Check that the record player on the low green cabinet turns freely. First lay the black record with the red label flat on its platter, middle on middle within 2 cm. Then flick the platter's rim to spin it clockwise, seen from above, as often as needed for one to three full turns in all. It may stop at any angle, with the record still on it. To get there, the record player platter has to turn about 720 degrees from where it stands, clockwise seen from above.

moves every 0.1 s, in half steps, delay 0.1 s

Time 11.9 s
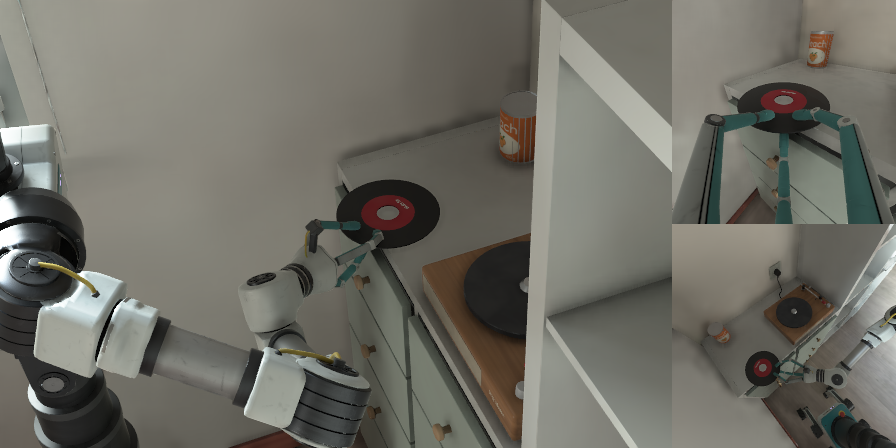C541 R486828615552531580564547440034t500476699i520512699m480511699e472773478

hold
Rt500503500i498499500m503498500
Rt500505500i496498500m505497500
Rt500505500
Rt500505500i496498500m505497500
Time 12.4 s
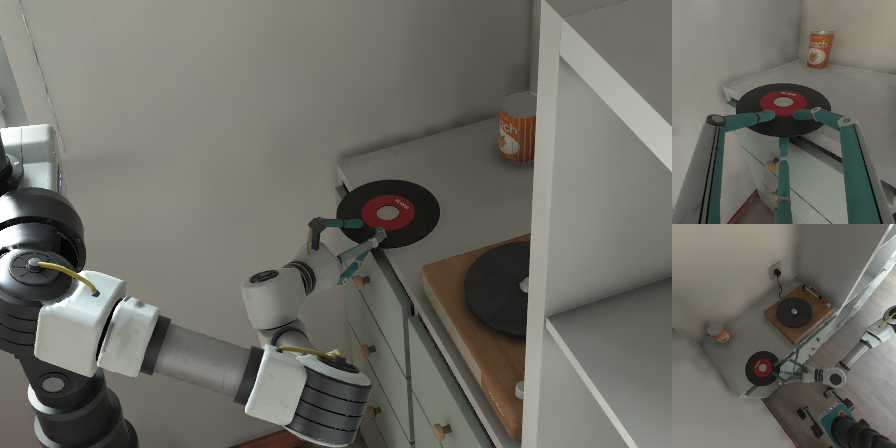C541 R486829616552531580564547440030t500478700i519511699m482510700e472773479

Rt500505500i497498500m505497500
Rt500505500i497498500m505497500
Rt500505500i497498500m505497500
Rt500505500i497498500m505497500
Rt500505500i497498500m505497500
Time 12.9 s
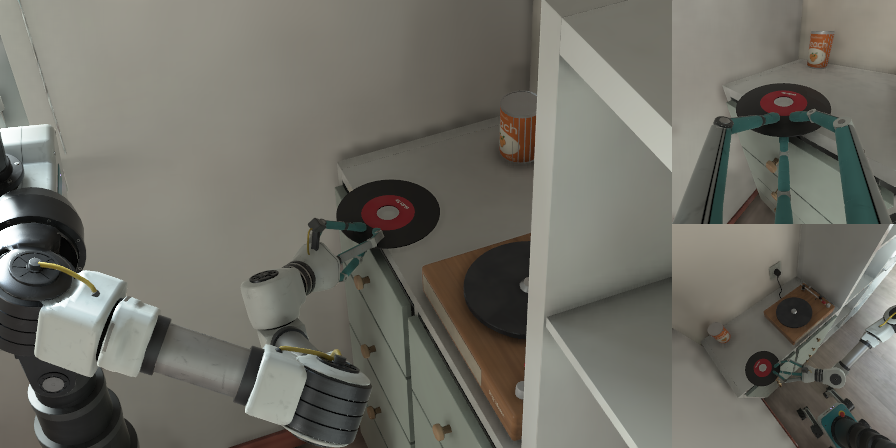C541 R486829616552531580564547440015t500487700i514508699m489506700e472773479

Rt500505500i497498501m505497500
Rt500505500i497498500m501500499
Rt500506500i496498500
Rt500506500i495497500
hold
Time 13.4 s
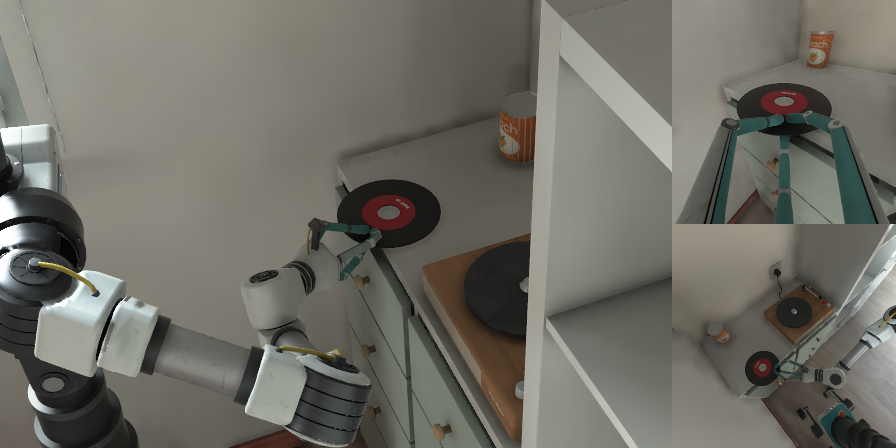C541 R486829616552531580564547440005t500494700i509505699m492506700e472773479

Ri495497500m500498500
Rt500507497i494496497m506495497
Rt500515494i485491493m516489493
Rt500522490i477486487m525484488
Rt500522489i475485486m526483486
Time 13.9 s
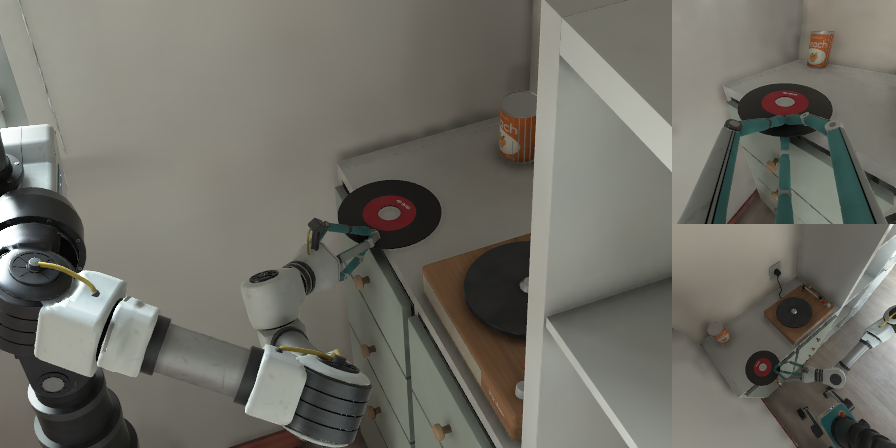C541 R486828616552531580564547440000t500496700i505504700m492506700e472773479

Rt500522490
hold
Rm525483487
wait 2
R498482500
R498464500
R500440500500506500500
R502422498502510500500
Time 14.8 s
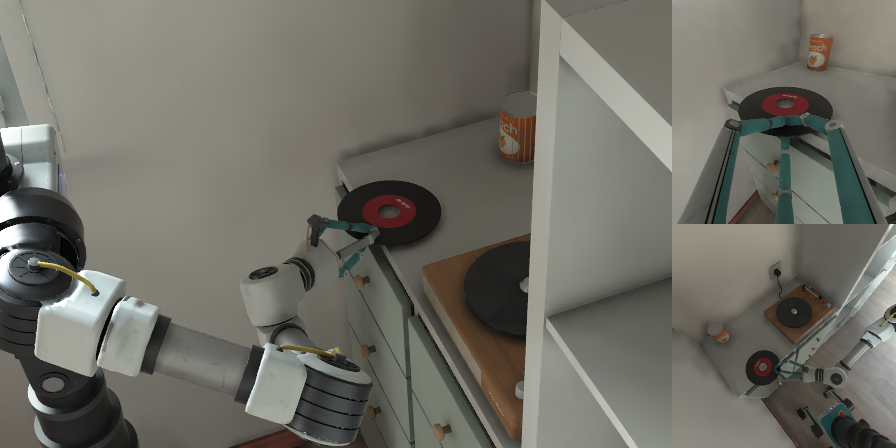C541 R486825616552531580564547440000t500498699i504503699m493506699e473772479

R503404495502516498500
R504394491502520498500
R509392484502524498500
R517396474502524498500
R528408459503526497500
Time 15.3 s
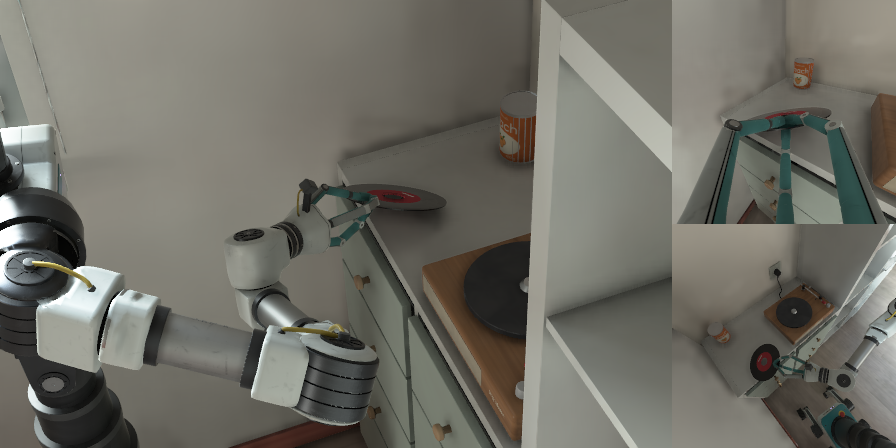C541 R489805613562529573556548433000t500498699i505503699m495506698e475763480

R541420446503526495500
R549438436503524495500e499466457
R552450431503522497500
R546466439502518498500
R537474453502516498500
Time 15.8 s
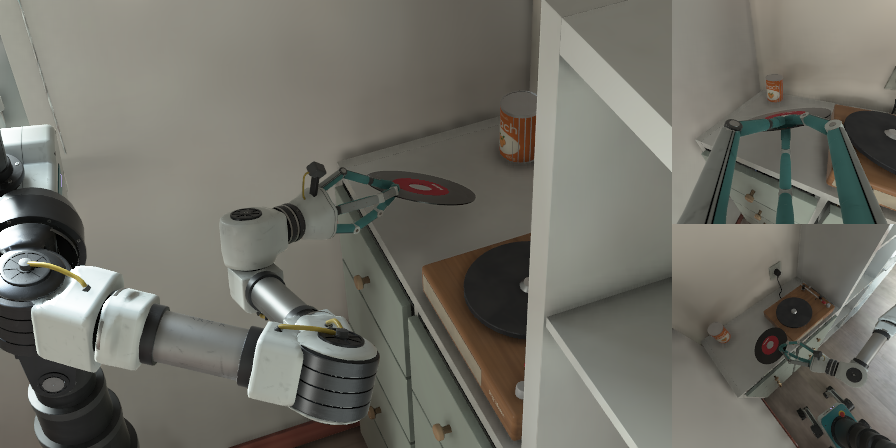C541 R499791600574527562545548425000t500498699i505503699m495506698e476756474

R521484473
hold
hold
hold
hold
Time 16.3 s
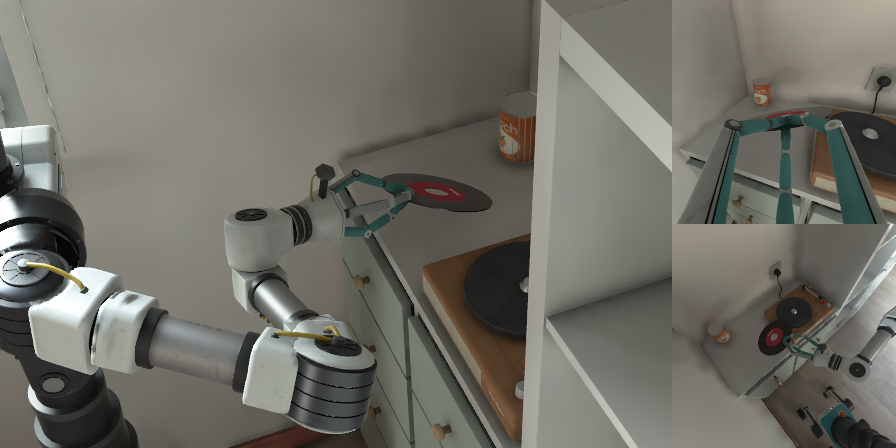C541 R503788595578526558541548423000t500498699i505503699m495506698e475754470

hold
hold
R515502482502508500500
R534506460506516501500
R551508435508524500500
R563510422511528502500
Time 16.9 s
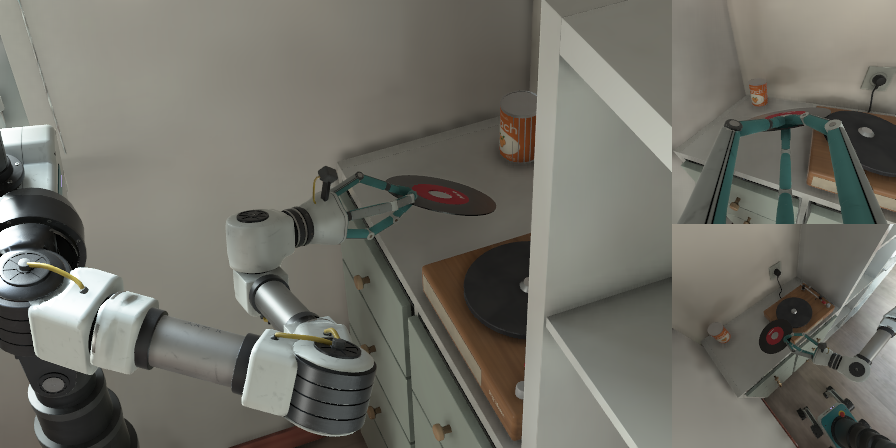C541 R505789592580525555538549422000t500498699i505503699m495506698e475755469

R568510417513530501500
R571510414513532501500
R571510414512532499500
R569512415512532499500e481508461
R569514417513532501500
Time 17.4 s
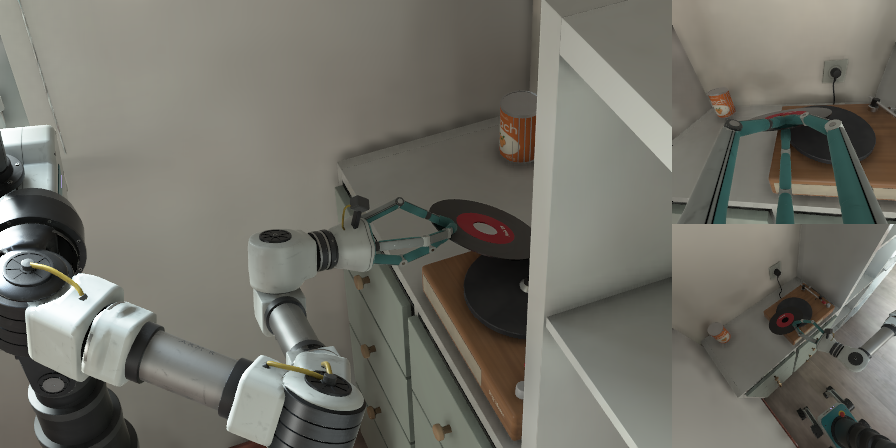C541 R521791574589522539521556420000t500498699i505503699m495506698e470758459

R563520424509530504500
R545528445505522513500
R524534470499512521500
R510534490494504526500
R504530499488500527500
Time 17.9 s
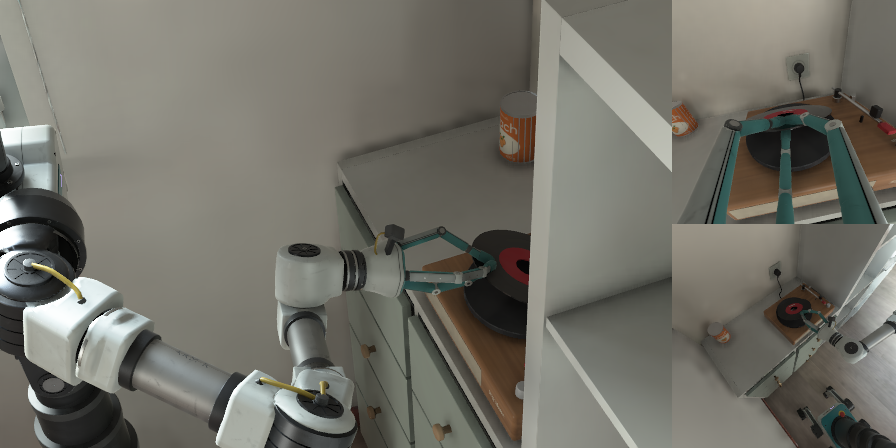C541 R533797559594526524503561421000t500498699i505503699m495506698e468759454

R500522502485498526500
R498518502485496526500
R498512502487496523500
R500510502490496519500t500516493i481489491m518487491
Rt500505498i493496497m507495497
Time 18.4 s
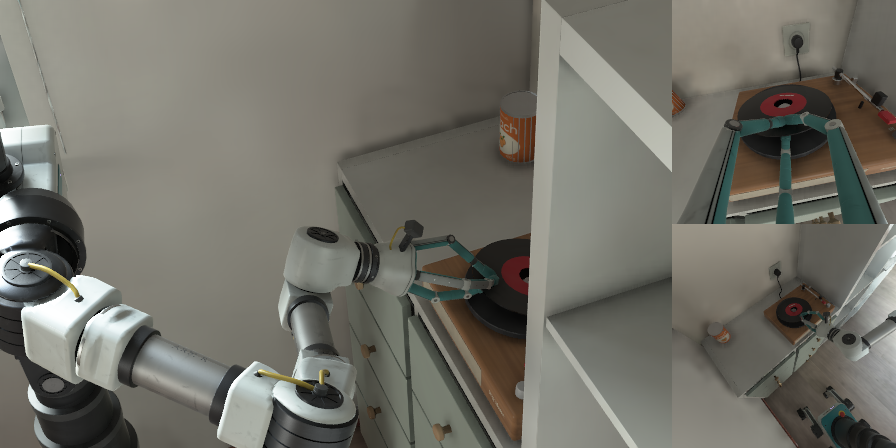C541 R533803558587545521493553416000t500498699i505502699m494507699e469755454

R498502502t500499500i501500500m500500499
Rt500499500i501501500m500500499
Rt500499500i501501500m500500499
Rt500498500i501501500m499501500
Rt500493500i504502500m496502500
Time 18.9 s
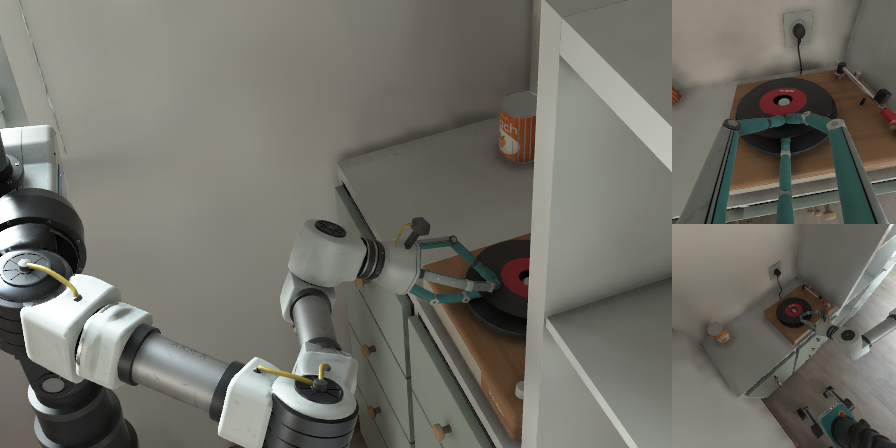C541 R533805558584550521492551414004t500495699i507504700m491508699e469753454

Rt500488500i507504500m490504500
Rm492502500
Ri504502500m493501500
Rm494502501
Rm494503501
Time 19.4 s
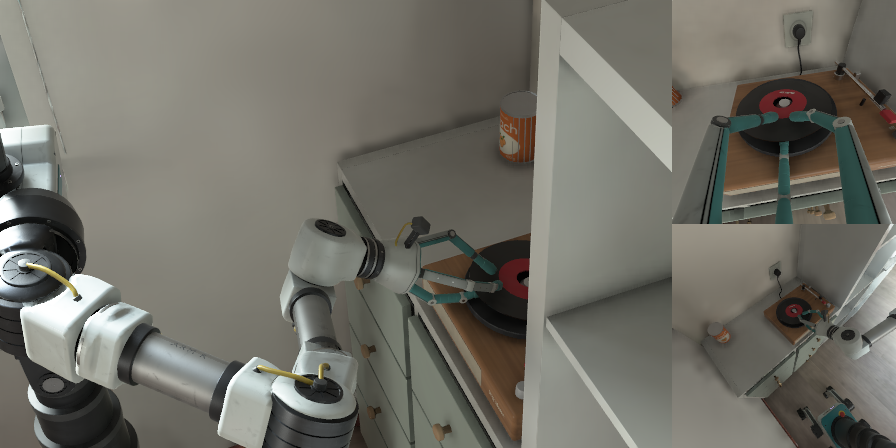C541 R533805558584550521492551414021t500483699i515508700m485508699e469753454

Rm493503501
Rm493504501
hold
Rm493505502
Rm493505502
R492500500496498499500
R485502497489496498500m493506502
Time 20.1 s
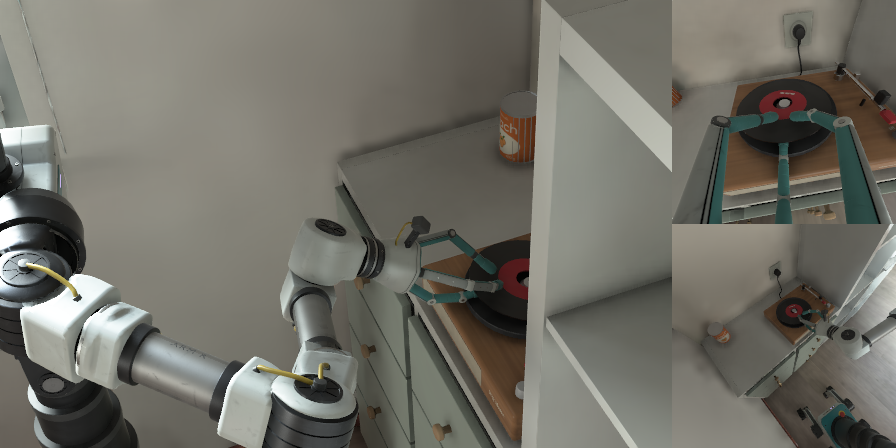C541 R533804559584550521492551414023t500483699i515508700m483509699e469753454

R476502495487494497500
R472502494487494497500m493505502
R468502495489494496500
R464502494m493504501
R462500494496498501500
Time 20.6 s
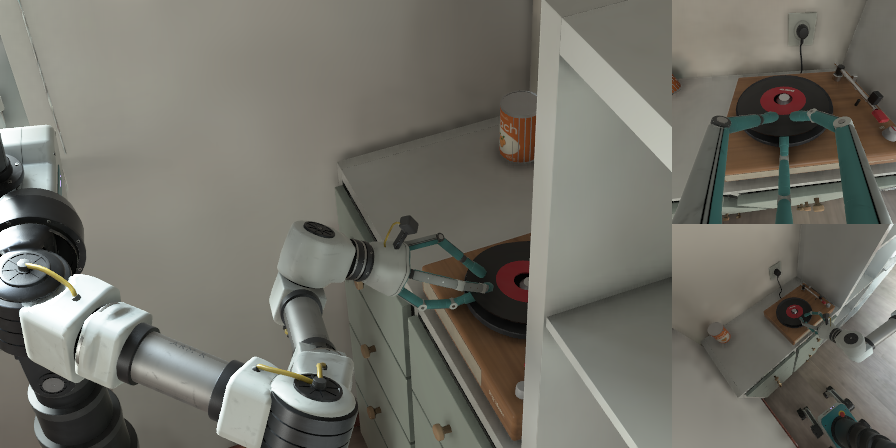C541 R529805557584550521496544410024t500483699i515508700m482511700e469752454

R459500493499500504500
R468494487497502513500t500493500i506503500m489506500
R482490475495504524500t500491500i507505500
R501486461493508534500i506504500m500500499
R521490448491508541500m506496499
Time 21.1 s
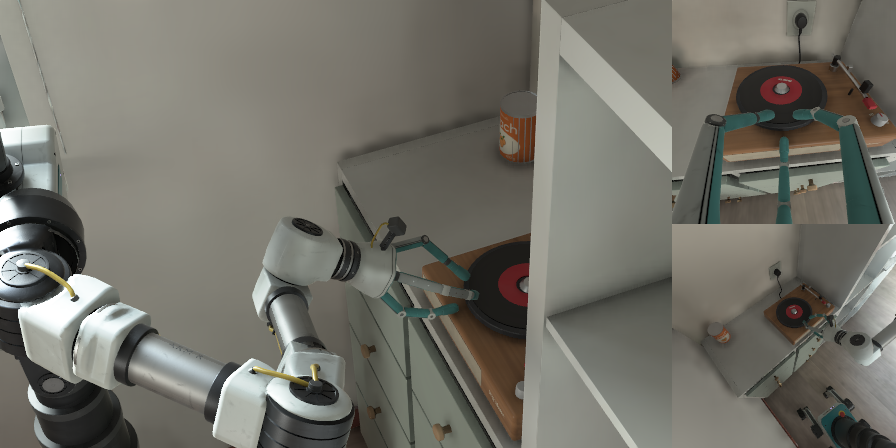C541 R523805554580557519492541409043t500475699i521512700m470517700e468750452

R536496443491508543500m507496500
R542502441491508541500
R534504449494506536500
R526504461496506528500
R515504476496504517500
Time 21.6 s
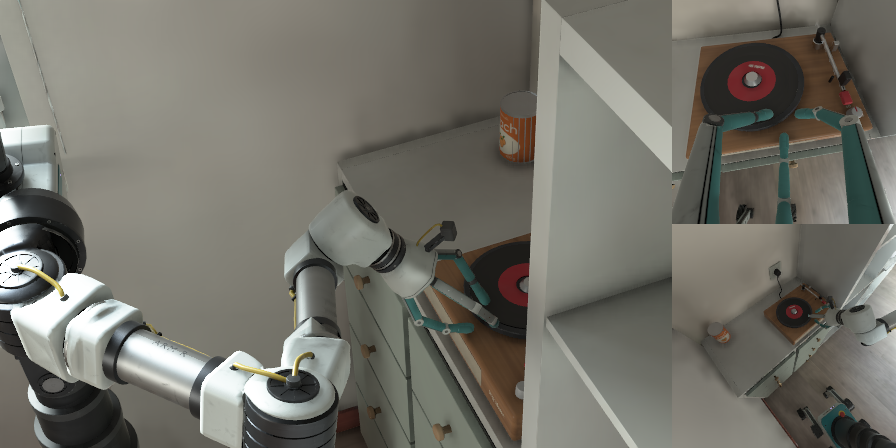C541 R529807541561578511476531408039t500474699i522513700m478513700e466740446

R508500488498502509500
hold
hold
hold
hold
R490498584e540494571
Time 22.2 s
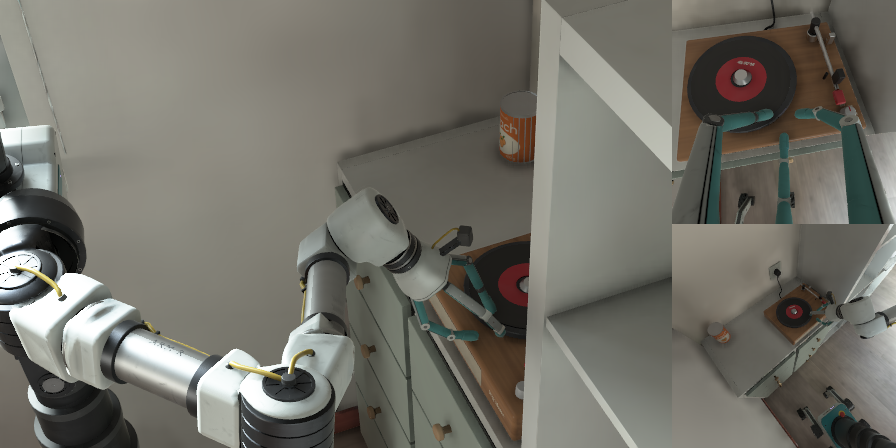C541 R530807539557582509473529408039t500474699i522513700m478513700e465738445

R482498666
R478498730
R475494735
R473478672m502496500
R470466595
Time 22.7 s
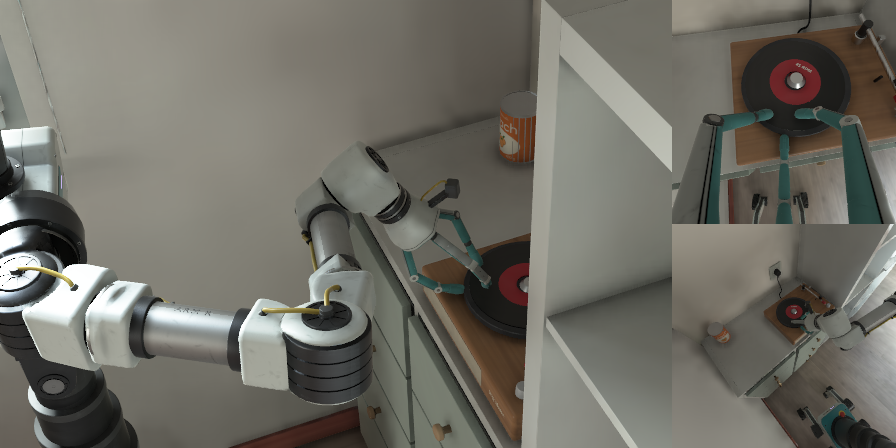C541 R527807569556582509473528408040t500474699i522513700m476514700e477737473

R476464532
R485476505
hold
hold
hold
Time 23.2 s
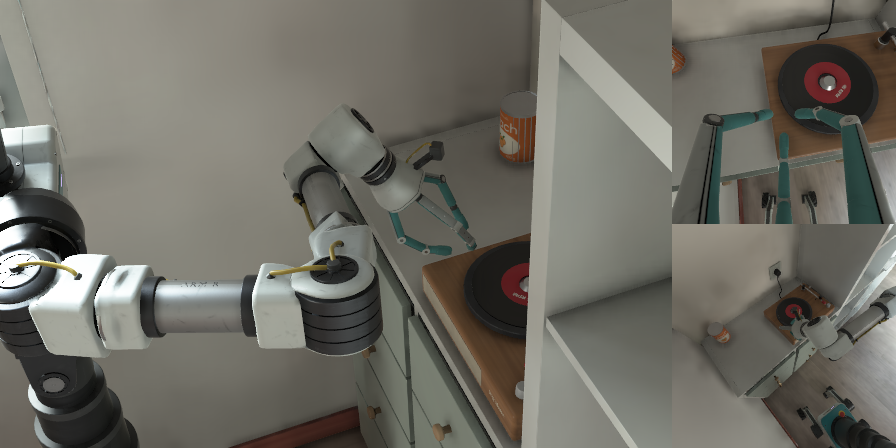C541 R524803581557582509473529408039t500474699i522513700m478513700e479735483

hold
hold
hold
hold
R497498505
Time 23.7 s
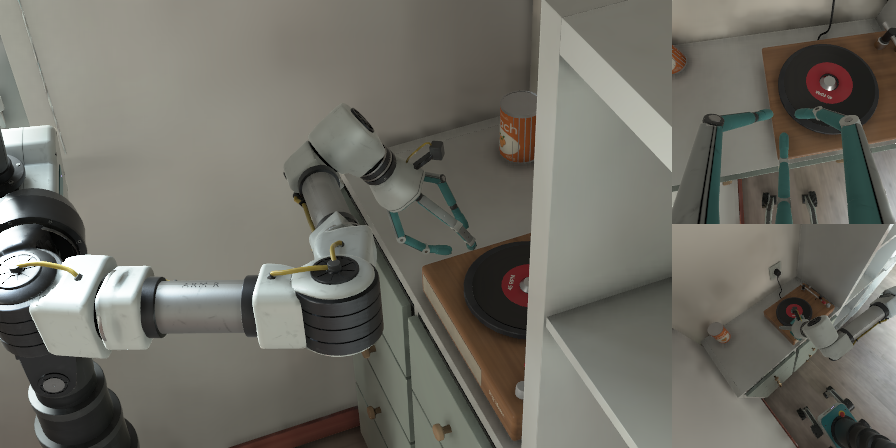C541 R524802581557582509473529408039t500474699i522513700m478513700e479735484

hold
R498498502
hold
R498498500
hold
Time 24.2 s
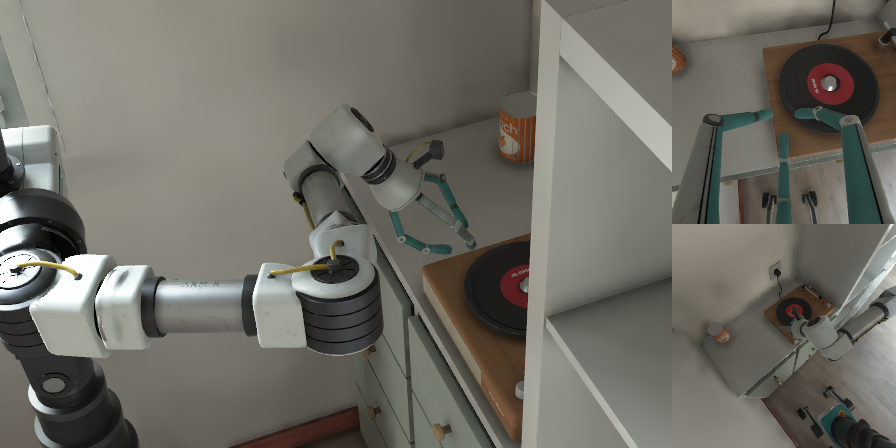C541 R524802581557582509473529408039t500474699i522513700m478513700e479735484

hold
hold
hold
hold
hold
